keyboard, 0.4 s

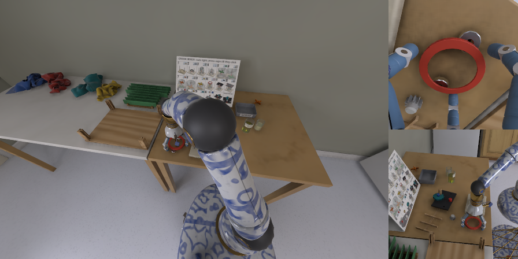R -101 602 404, -1 100 0, -97 -1 24, 108, tips 0 -62 147, 53 30 147, -53 31 147. Base. Camera 624, 0 77 63, 100 0 0

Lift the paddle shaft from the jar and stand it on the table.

> d11 r51 w9 e4 x28 thumb 0 12 0 index -13 -7 0 middle 13 -8 0
